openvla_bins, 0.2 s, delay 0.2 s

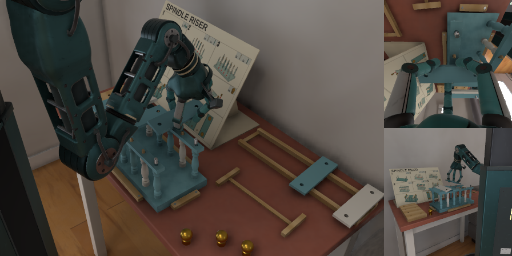R -17 -26 999, -12 68 72, -98 2 -18, 51, tips 0 -27 153, 24 14 154, -40 23 152. Base. Camera 763, 1 -78 -62

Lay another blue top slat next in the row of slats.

113 135 127 130 128 129 62 128 128 128 128 128 128 128 128 128 128 128 128
